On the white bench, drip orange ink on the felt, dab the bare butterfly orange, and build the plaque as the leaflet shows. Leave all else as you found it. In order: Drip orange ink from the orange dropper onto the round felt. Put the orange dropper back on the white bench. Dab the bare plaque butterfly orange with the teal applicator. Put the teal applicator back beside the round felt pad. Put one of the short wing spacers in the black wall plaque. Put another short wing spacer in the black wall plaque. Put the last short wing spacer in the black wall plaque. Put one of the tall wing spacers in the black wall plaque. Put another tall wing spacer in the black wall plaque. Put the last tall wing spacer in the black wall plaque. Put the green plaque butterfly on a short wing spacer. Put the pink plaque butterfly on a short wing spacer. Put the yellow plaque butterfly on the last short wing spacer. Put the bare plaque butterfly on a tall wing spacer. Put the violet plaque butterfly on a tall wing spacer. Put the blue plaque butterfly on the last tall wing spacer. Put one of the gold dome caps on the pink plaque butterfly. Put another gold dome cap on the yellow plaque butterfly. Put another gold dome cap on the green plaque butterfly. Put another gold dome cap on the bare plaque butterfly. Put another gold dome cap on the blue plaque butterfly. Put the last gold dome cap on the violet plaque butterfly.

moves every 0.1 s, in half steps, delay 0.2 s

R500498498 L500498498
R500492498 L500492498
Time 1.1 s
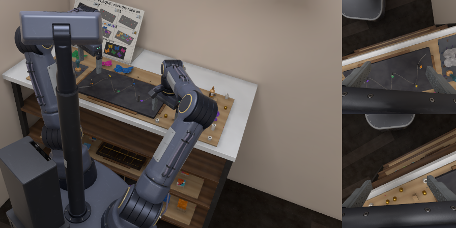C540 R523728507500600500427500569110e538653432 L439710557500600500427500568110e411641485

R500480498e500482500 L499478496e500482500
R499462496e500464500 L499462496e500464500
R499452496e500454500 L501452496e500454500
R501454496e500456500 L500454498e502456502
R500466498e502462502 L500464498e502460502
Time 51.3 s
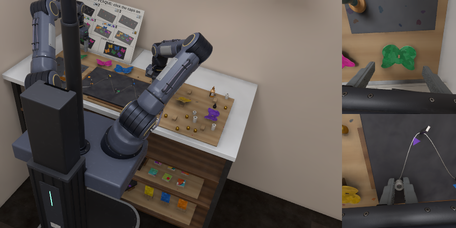C540 R514753582499600499407500536016e544654522 L405751659500600500412500548095e388666586

R501508497
R499508498
R499508498
R499508498
R499508498
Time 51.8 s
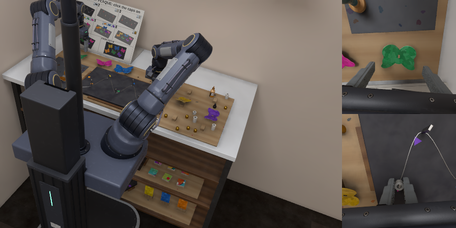C540 R514755582499600499407500536016e544655523 L405751659500600500412500548095e388666586

R499508498500500500513
hold
R501502497
hold
hold
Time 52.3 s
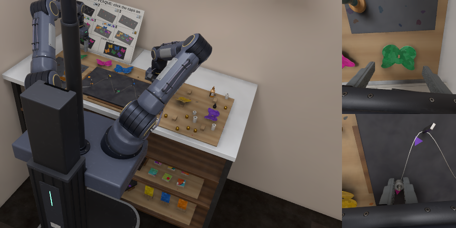C540 R514758582499600499407500536016e544656524 L405751659500600500412500548095e388666586

hold
hold
hold
R499478498
R503456497
R521444488500502500500
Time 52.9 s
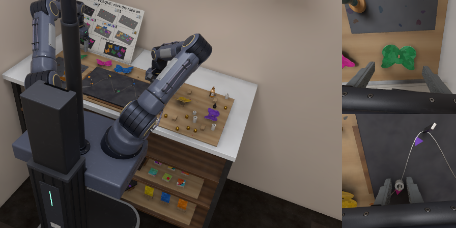C540 R514758582499600498407500536029e544656524 L405751659500600500412500548095e388666586

R544448474500504500500
R569462462502506499500e521480438
R585476454502508499500
R596490448500510500500
R597496447500512500500
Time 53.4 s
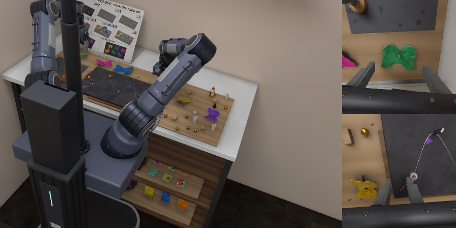C540 R524746576500600500408500540029e545650513 L405751659500600500412500548095e388666586

R596504448500512500500
R594506449500510500500
R592512449499510498500
R587516453501510497500e517508466
R569518462
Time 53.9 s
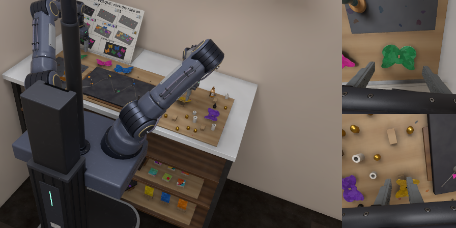C540 R550746563499600500412499548029e550646498 L405751659500600500412500548095e388666586

R546516474500504500500
R523510487
hold
hold
hold
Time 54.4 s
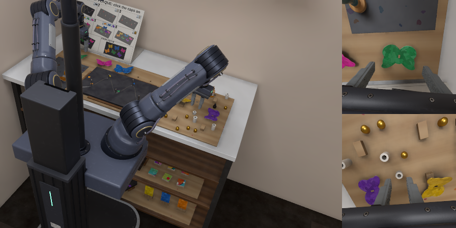C540 R563750557500600500415500552029e553648492 L405750659500600500412500548095e388667586

hold
hold
R497498499
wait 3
R499514498
R500530500
R500544500
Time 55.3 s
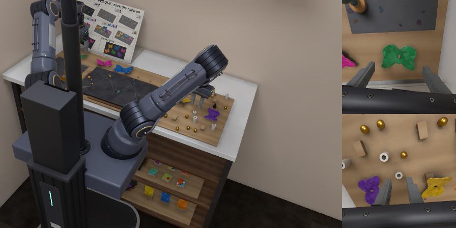C540 R563750557500600500415500552029e553648492 L405751659500600500412500548095e388667586

R500544500
R499536498
R499522498
R497510499
hold
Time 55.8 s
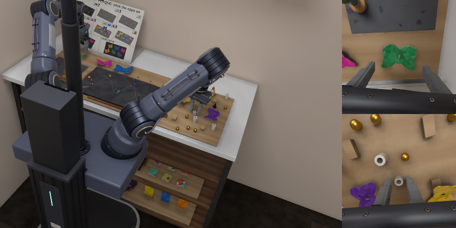C540 R563760557500600500415500552029e556652496 L405751659500600500412500548095e388667586

hold
R501498497500500500484
hold
R499500498
hold
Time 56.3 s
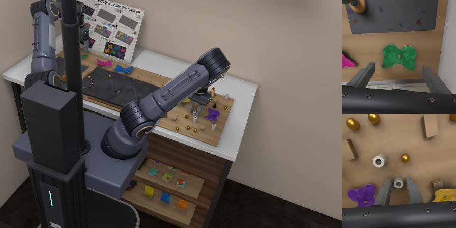C540 R563761557500600500415500552029e556653497 L405751659500600500412500548095e388667586

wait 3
R499498498500500500496
hold
hold
R499476498
R496452501
R476436511
